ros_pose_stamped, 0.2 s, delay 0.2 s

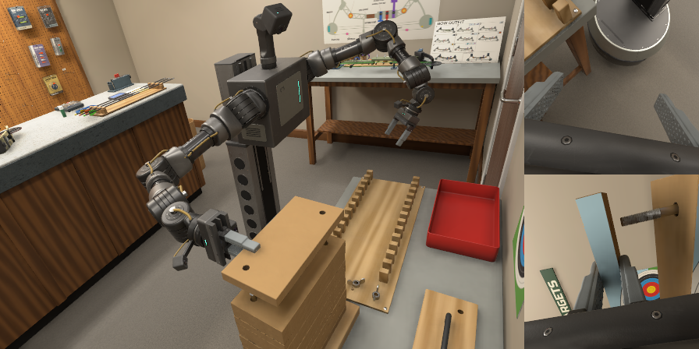R 450 -800 342, 100 -9 0, 0 0 -100, 20. L 500 216 125, -44 -30 -85, -57 82 0, 110. Base. Camera 761 -1162 785, -51 70 -50, 85 51 -14
right_pose: {position: {x: 0.4505, y: -0.8002, z: 0.3422}, orientation: {x: -0.478, y: 0.523, z: -0.520, w: 0.478}}
right_gripper: {position: 0.0196}
left_pose: {position: {x: 0.5004, y: 0.2158, z: 0.1247}, orientation: {x: 0.285, y: -0.918, z: 0.082, w: 0.265}}
left_gripper: {position: 0.1100}
base: {forward: 0.0000, left: 0.0000, turn_left: 0.000}

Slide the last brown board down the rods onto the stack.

right_pose: {position: {x: 0.4503, y: -0.7989, z: 0.3283}, orientation: {x: -0.477, y: 0.523, z: -0.520, w: 0.479}}
right_gripper: {position: 0.0000}
left_pose: {position: {x: 0.5004, y: 0.2160, z: 0.1247}, orientation: {x: 0.285, y: -0.918, z: 0.082, w: 0.265}}
base: {forward: 0.0000, left: 0.0002, turn_left: 0.000}
